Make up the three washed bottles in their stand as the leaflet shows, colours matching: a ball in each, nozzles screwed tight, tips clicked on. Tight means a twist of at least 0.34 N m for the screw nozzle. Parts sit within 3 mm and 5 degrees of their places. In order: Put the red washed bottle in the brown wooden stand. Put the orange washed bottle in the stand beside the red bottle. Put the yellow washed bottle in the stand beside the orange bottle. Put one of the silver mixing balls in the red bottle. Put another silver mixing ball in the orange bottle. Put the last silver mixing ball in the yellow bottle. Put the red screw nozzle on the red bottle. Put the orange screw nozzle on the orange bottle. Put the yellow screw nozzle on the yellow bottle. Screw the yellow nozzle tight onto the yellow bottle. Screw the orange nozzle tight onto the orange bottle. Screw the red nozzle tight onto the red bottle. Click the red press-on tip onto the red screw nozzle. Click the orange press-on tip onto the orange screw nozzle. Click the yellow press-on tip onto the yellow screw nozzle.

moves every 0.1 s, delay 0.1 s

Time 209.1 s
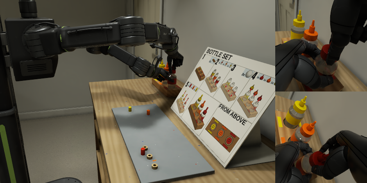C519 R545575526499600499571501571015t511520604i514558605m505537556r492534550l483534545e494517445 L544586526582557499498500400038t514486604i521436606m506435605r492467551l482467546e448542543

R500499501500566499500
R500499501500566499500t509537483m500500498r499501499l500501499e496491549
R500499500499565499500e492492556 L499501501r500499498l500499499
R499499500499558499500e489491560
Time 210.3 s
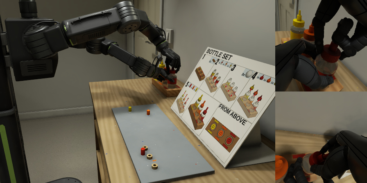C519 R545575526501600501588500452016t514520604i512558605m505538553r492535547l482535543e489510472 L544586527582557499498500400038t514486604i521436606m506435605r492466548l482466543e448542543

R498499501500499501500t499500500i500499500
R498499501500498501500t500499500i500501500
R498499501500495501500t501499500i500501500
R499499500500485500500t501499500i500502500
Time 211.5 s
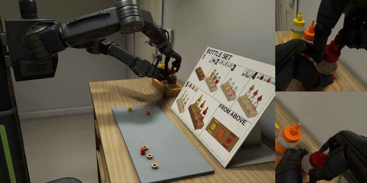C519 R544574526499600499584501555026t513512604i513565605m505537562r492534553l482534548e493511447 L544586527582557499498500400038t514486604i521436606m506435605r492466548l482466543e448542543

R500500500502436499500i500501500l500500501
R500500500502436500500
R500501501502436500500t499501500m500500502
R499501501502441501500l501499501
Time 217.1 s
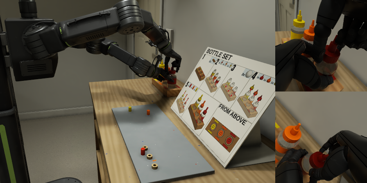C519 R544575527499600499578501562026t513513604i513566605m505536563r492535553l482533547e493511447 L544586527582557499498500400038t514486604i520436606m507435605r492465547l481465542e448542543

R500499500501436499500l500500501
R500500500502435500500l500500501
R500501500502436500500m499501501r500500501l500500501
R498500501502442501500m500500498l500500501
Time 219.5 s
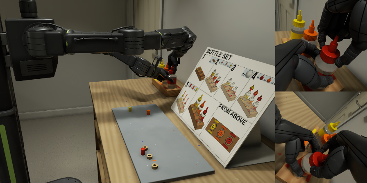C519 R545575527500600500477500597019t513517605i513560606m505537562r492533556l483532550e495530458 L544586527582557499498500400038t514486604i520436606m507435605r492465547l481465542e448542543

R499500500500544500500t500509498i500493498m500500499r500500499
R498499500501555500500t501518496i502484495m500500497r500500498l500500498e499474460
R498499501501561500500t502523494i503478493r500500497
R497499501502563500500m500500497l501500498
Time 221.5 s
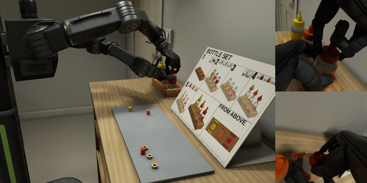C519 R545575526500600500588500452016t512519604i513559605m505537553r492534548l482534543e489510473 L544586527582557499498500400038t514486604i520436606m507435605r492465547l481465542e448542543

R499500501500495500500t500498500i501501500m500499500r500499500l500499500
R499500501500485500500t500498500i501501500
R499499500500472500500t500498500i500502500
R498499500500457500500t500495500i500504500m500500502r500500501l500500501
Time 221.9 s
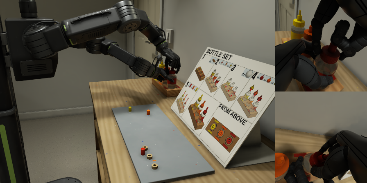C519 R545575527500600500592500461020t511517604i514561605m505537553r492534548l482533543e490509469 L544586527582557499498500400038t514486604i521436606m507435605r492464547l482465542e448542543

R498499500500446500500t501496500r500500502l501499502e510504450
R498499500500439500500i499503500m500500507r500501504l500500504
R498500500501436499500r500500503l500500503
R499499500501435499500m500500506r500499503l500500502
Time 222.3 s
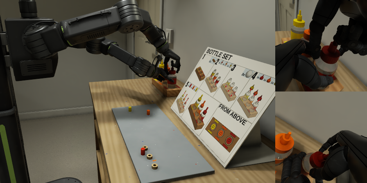C519 R544575527499600499595501530025t512513604i513565605m505536558r492534552l482533547e493510453 L544586527582557499498500400038t514486604i521436606m507435605r492464547l482465542e448542543

R499499500501436499500m500501506r500499502l500500501
R500499500501436499500m500501507l500500501
R500500501501436500500m500502507r500500501l500500501
R500500501502436500500r500500501l500500501
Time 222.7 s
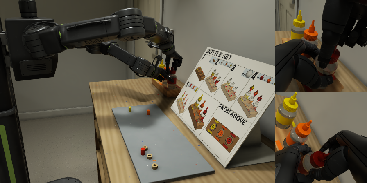C519 R544575526500600498559501581026t512513604i513565605m505536564r492533553l482533548e494519444 L544586527582557499498500400038t514486604i521436606m507435606r492464547l482465542e448542544

R499501501502436500500l501500501
R498501501502442501500m500501501r500501502l501500502e501524543
R497501501502451501500m500501499r500501501
R497500501502467501500m500500498l500500501
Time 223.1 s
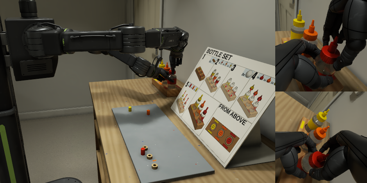C519 R545575526500600499493501600027t512513604i513566605m505538567r492533555l482533550e495529455 L544586527582557499498500400038t513486604i521436606m507435605r492464547l482465542e448542543

hold
Rm500499498
Rm500499498
R498499500m500499497
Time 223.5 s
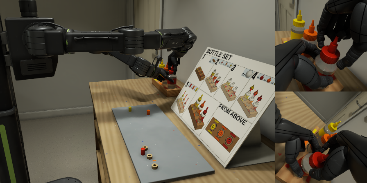C519 R544575527499600501472499596027t512513604i513566605m505538565r492534555l482533550e494530461 L544586526582557498498500400038t513486604i521436606m507435605r492464547l482465542e448542543

Lt504460484i496522493
Rm500499498
hold
Rm500499500
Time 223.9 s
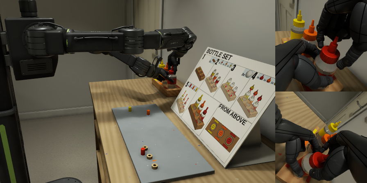C519 R544575527499600500472499596026t512513604i513566605m505537562r492534555l482533550e494530461 L544586527582557499498500400038t513486604i520436605m507435605r492464547l482465542e448542543

hold
Rt500504500i500496500
Rt500505500i500495500
Rt500505500i500495500
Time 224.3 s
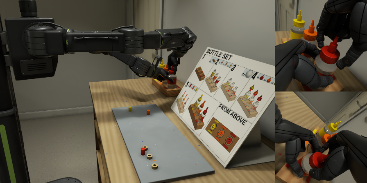C519 R544575527500600500472499596021t512515604i513563605m505536562r492534555l482533550e494530461 L544586527582557499498500400038t513486604i520436605m507435605r492464547l482465542e448542543

R498499500500501499500t500504500i500495500
R498499500500505499500t500499500i500494500
R498499500500517500500i500494500
R498500500500531500500t501507499i501494499e502491465 Le500501498
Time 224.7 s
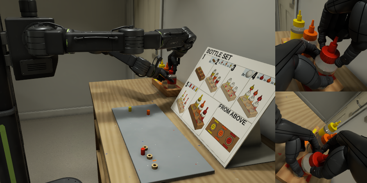C519 R544575527500600500478500598019t512515605i513558606m505536562r492534555l482533550e495529458 L544586527582557499498500400038t513486604i520436605m507435605r492464547l482465542e448542543

R499500500500546500500t502516497i502486496m500500498r500500498l500500498
R498500500500557500500t502523494i503479492m500500497
R498499500501562500500t502522494i503478492r500500497l501500498e495461476
R497499501502564500500t502523493i503477491m500500497l501500498
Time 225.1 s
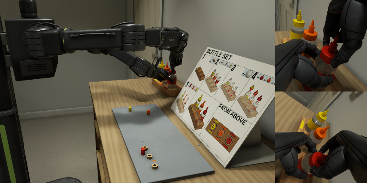C519 R545575527500600498536502593016t512518604i514557605m505536560r492534553l482533548e495521446 L544586526582557499498500400038t514486604i520436605m507435605r492464547l482465542e448541543

R498500501502564500500i502478492r500500498
R498500501502565500500t504523494m500500497r500500498l500500498e494471521
R499499500501565499500r500500498l500500498
R500499500500566498500
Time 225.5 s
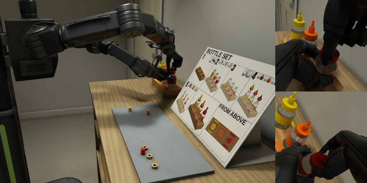C519 R544575527498600500589502546016t511518604i512557605m505536557r492534551l483533546e493510450 L544585527582557499498500400038t514486604i520436605m507435605r492464547l482465542e448541543

R500500500500566498500m500500497r499500498l500500498e494494550
R500500501499564498500
R499499501499557499500e490503555
R498499501499546499500t503523493m500500498r500501499l500501499
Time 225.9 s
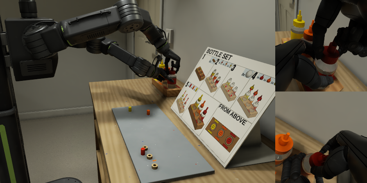C519 R545575526499600501599501484016t512518605i512557605m505537555r492533549l482533544e491509466 L544586527582557499498500400038t514486604i520436605m507435605r492464547l482465542e448541543

R497499501499530499500
hold
hold
Rm500501499r500501499l500501499
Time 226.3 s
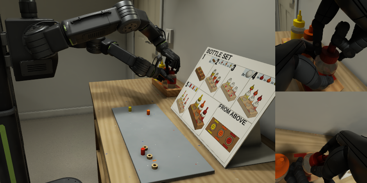C519 R545575527500600501588500452016t512518604i512557605m505537554r492534548l482534543e489510473 L544586527582557499498500400038t514486604i520436605m507435605r492464547l482465542e448541543

hold
hold
R499500500500499500500t503520494i504480493
R499500500500498500500t501509498i501491498
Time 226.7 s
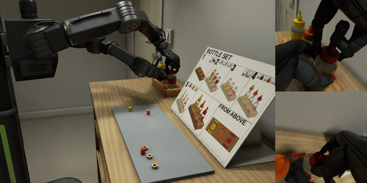C519 R545575527500600500588500452016t512519604i512557605m505538553r492535547l482535543e489510473 L544586527582557499498500400038t514486604i520436605m507435605r492464547l482465542e448541543

Rt500499500i499500500
R499499501500496500500i499501500
R499499501500485500500t500498500i500501500
R499499500500471500500t500498500i500501500
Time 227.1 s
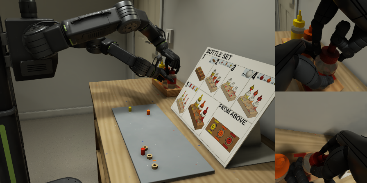C519 R545575527500600501591500457020t512517604i512560606m505538553r492535547l482535543e489509471 L544586527582557499498500400038t514486604i520436605m507435605r492464547l482465542e448542543

R498500500500456500500t500496500i500503500
R498499500500446500500t500495500i501506500m500498503r500500503l501498502
R498499500500440500500t500497500m500499504r500499503l500498505
R498499500500437500500t500499500i500503500m500499509r500499506l500499504
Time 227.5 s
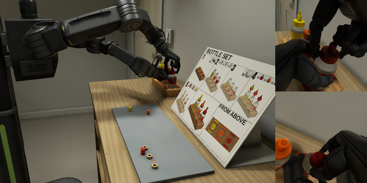C519 R545575527500600500600500503025t512513604i512564606m505536554r492535549l482533544e492508457 L544586527582557499498500400038t514486604i520436605m507435605r492464547l482465542e448542543

R498500500501436499500m500500508l500500502
R499499500501435499500r500500504l501500501
R500499500501435499500m500502506l500500501
R501499500501436499500m500502506 Lt501460484i498522494m498522492
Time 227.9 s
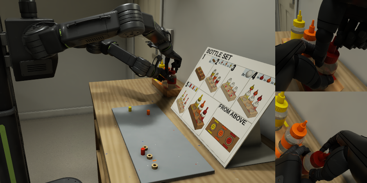C519 R544575527499600498566502575026t512512604i512566606m505536562r492534555l482533547e494516445 L544586527582557499498500400038t514486604i520436605m507435605r492464547l482465542e448542543

R501500500502436500500l500500501
R500500500502436500500l500500501
R498501501502442501500m500501502l500500501e501525543 Le500502497
R497500501502451501500l500500501
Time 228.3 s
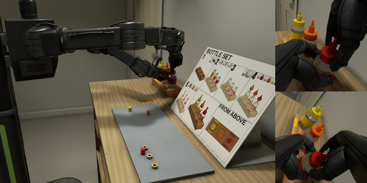C519 R545575526501600498509502600027t512512604i512566606m505537567r492534555l482533548e495528451 L544586526582557499498500400038t513486604i521436605m506435605r492464547l482465542e448541543

R496500502502467501500m500500499l501500501
Rm500499498
Rm500499497
Rm499499497l500500501
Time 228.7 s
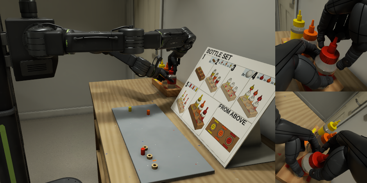C519 R544575527500600501473499596027t512512604i512566606m505537566r492534555l482533549e494530461 L544586526582557499498500400038t513486604i521436605m506435605r492464547l482465542e448541543

Rm499499496
Rm500499496
R499499500i500499500m500499497
Rm500500499
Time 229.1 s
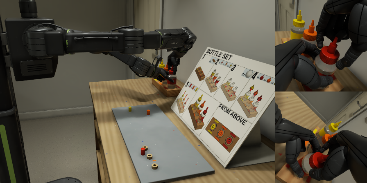C519 R544575527500600500472499596026t512512604i512566606m505536561r492534555l482533550e494530461 L544586526582557499498500400038t513486604i521436605m506435605r492464547l482465542e448541543

hold
R498499500
Rt500503500i500496500m500500501
Rt500505500i500494500
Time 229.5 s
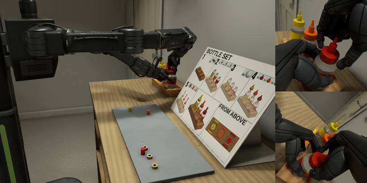C519 R544575527500600500472499596025t512513604i512565606m505536561r492534555l482533550e494530461 L544586526582557499498500400038t513486604i521436605m506435605r492464547l482465542e448541543

R498500500500501499500i500493500
Rt500505500i500493500
R498499500500504500500t500504500i500493500
R498499500500515500500i501494499
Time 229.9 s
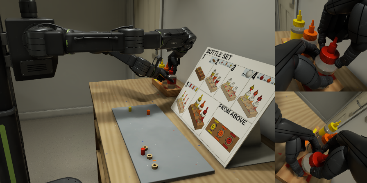C519 R544575527500600500474500596018t512517605i512559606m505536562r492534555l482533550e495529460 L544586526582557499498500400038t513486604i521436605m506435605r492464547l482465542e448541543

R499499500500530500500t501510498i502488497m500500499r500500499l500500498e503490467
R499500500500545500500t503518496i503482494m501500497r500500497
R498499500500556500500t503522494i503478492l501500498
R498499500501562500500t503522494m500500497r500500498l501500498
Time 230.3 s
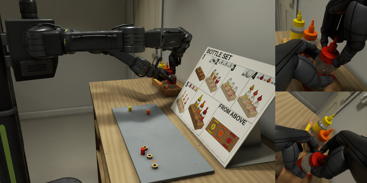C519 R545575527500600499508501600016t512518604i514557606m505536560r492534553l482533549e495524448 L544586526582557499498500400038t513486604i521436605m506435605r492464547l482465542e448542543

R497499501502564500500t503524493i503477491m500500497r500500498e493454493
R497499501502564500500r500500498l500500498e493459508
R498499501502564500500m500500497r500500498l500500498
R499500501501565499500
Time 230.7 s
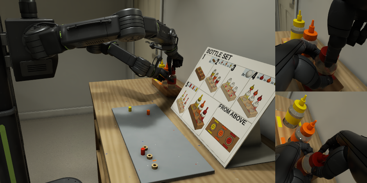C519 R544576527498600500578502563015t509519604i516557606m505536556r492534550l482533546e493511448 L544585526582557499498500400038t513486604i521436605m506435605r492464547l482465542e448541543

R500500501500565498500t508523493i501476491m500500497r500500498l500501498
R500499501499566498500e492491552
R500499501499564498500
R499499501499558499500t507523493m500501499r499501499l500501499
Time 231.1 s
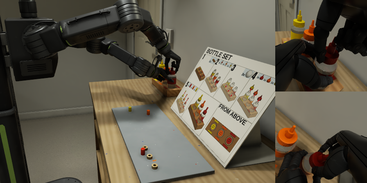C519 R545576526499600501600501494016t511518604i515557606m505536554r492534549l482534544e491507462 L544586527582557499498500400038t513486604i521436605m506435605r492464547l482465542e448541543

R498499501499548499500e492510547
R498499501499531499500
Rt507523493r500501499l500501499
R498499501
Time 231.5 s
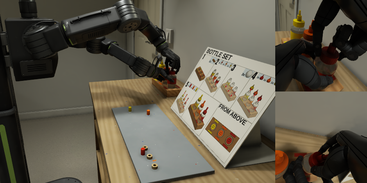C519 R545576526500600501589500454016t512518604i515557606m505537553r491535548l482535543e489509472 L544586527582557499498500400038t513486604i521436605m506435605r492464547l482465542e448541543

R498499501500502500500
hold
hold
Ri502477492
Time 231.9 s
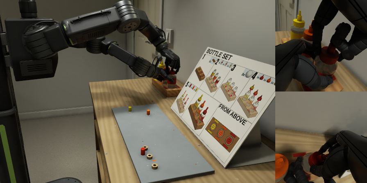C519 R545576526500600501588500452016t514518605i515557606m505537553r492536547l482535543e489509473 L544586527582557499498500400038t513486604i521436605m506435605r492464547l482465542e448541543

R499499502500499500500t502511498i500489497
Rt500499500i499500500
R499499501500498500500i500501500
R499500501500496500500t501498500i501501500
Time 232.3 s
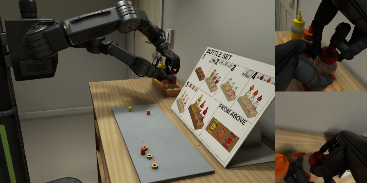C519 R545576526500600501588500453018t513517605i514559606m505537553r492536547l482535543e489509473 L544586527582557499498500400038t513486604i521436605m506435605r492464547l482465542e448541543

R499499501500485500500t501498500i501501500
R499499501500472500500t501497500i501502500
R498499500500456500500t500496500i500506500m500499504r500498502l500500502 Lt504460484
R498499500500445500500t499497500i499505499m500499505r500499505l500498504
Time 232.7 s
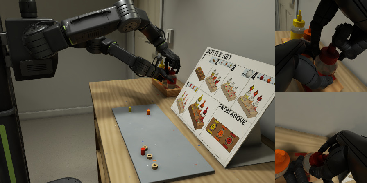C519 R545576527500600500598500478023t514514605i515563606m505537554r492535548l482535543e490508466 L544586527582557499498500400038t513486604i521436605m506435605r492464547l482465542e448541543

R498499500500439499500i498503499m500498506r500499505l501497504
R498499500501437499500t499500500m500500508r500500502l501498504
R498499500501436499500m500501508r500500502l500500502
R498500500501436500500m500502507r500500503l500500502
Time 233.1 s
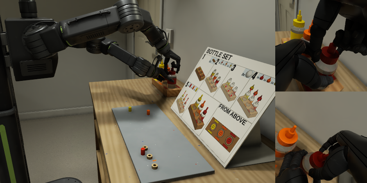C519 R544576527499600499592501538025t513513605i513565605m505535561r492534552l482533548e493510450 L544586527582557499498500400038t514486604i521436605m506435605r492464547l482465542e448541543

R499499500501435499500r500500502
R500500500501436499500r500500502
R500500500502435500500l500500501
R499501500502436500500m499501502
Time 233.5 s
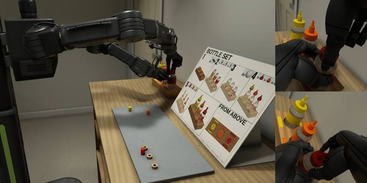C519 R544575526500600498535502594026t513513605i513565605m505537565r492534555l482533549e495522445 L544586527582557499498500400038t514486604i521436605m506435605r492464547l482465542e448541543

R497501501502442501500e501526541 Le500503497
R496501501502451501500
R496500502502467501500m500501501
hold
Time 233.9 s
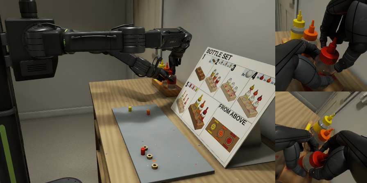C519 R544575526501600500482500598026t513513605i513566605m505537565r492534555l482533550e495529457 L544586527582557499498501400038t514486604i521436605m506435605r492464547l482465542e448542543

Rm500501500
hold
Rm500500499 Lt502460484
hold
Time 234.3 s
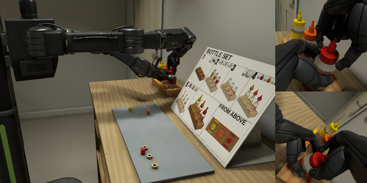C519 R544575527500600501472499596026t513513605i513566605m505538565r492534555l482533550e495529460 L544586527582557499498501400038t514486604i521436605m506435605r492464547l482465542e448542543

Rm500500499
R498500500m500500499
Rm501499498
hold
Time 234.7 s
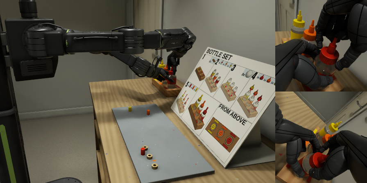C519 R544575527500600501472499596026t513513605i513566605m505537563r492534555l482533550e495530460 L544586526582557499498500400038t514486604i521436605m506435605r492464547l482465542e448542543

Rt500504500i500497500m500499499
Rt500505500i500495500
Rt500505500
Rt500505500i500496500
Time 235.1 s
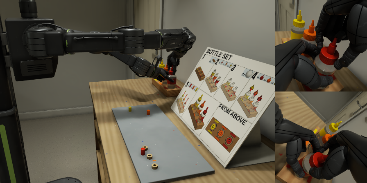C519 R544576527500600501472499596021t513516605i513562605m505537563r492534555l482533550e495530460 L544586526582557499498500400038t513486604i521436605m506435605r492464547l482465542e448542543

Rt500499500i500496500
R498499500500501499500t500499500i500496500
R498499500500504499500t500503499i500499500
R499500500500513500500t501521495i502483495m500500498r500500499l501500499
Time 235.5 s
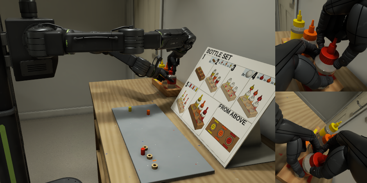C519 R544575527500600500474500597019t513516605i513559605m505537562r492534555l482533550e495529459 L544586526582557499498500400038t513486604i521436605m506435605r492464547l482465542e448542543

R498500501500524500500t504535487i505469487m500500497r500500497l501500498
R498499501500536500500t505541480i506462479e501487465
R498499501500544500500t504533487i505470486m500500497l501500498
R498499502501548500500t505535485i506468485r500500498l501500498
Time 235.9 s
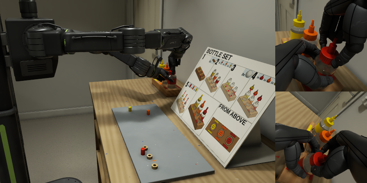C519 R544576527500600499508501600015t512520604i513558605m505537560r492534553l483533548e495526449 L544586526582557499498500400038t513486604i521436605m506435605r492464547l482465542e448542543

R498499502501549500500t506538482i506465481m500500497r500500498e496465487
R498499502501549500500t506540479i506463479r500500498l500500498
R498499502501549500500m500500497r500500498l500500498e494464508
R499499502501550499500t506540480r500500498e495474514
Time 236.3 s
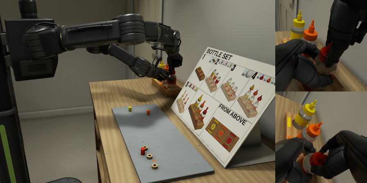C519 R544576527499600500560501580015t511520604i514558605m505537557r492534550l483533545e494514446 L544586527582557499498500400038t513486604i521436605m506435605r492464547l482465542e448542543

R500499501501549499500m500500497r500500498l500501498
R500499501500544499500
R500499501500536499500
R500499501499523499500t509539480m500500498r500501499l500501499
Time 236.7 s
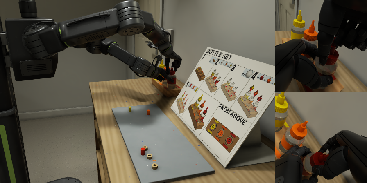C519 R544576527499600501591500541015t509520604i515558605m505538556r492534548l482534544e492509451 L544586527582557499498500400038t513486604i521436605m506435605r492464547l482465542e448542543

hold
R500499501499504499500
R499499501
Rt513540480m501500498r499501499
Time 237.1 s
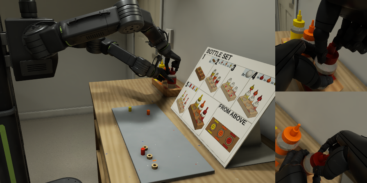C519 R544576527500600501595500532015t508520604i515557605m505538555r492535548l482535543e492509453 L544586527582557498498500400038t513486604i521436605m506435605r492464547l482465542e448542543

hold
hold
R499499501499506500500
R499499502499514500500
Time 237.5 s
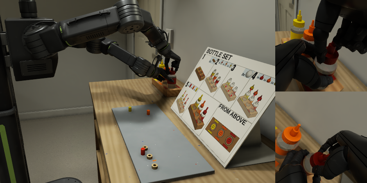C519 R544576527500600501595500531015t510520604i515557605m506538555r491535547l482535543e492508453 L544586527582557498498500400038t513486604i521436605m506435605r492464547l482465542e448541544

R499499502500520500500
R499499502500523500500
R499499502500519499500t513540479i505464480m500500498r500501500
R499499501499512499500
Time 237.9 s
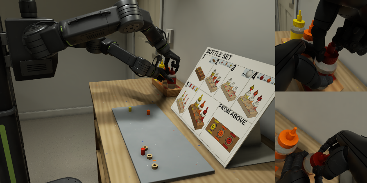C519 R544576527499600501599500511015t508520604i515557605m506538554r491535547l482535543e492508458 L544585527582557498498500400038t513486604i521436605m506435605r492464547l482465542e448541544

hold
Rt515540479
hold
hold
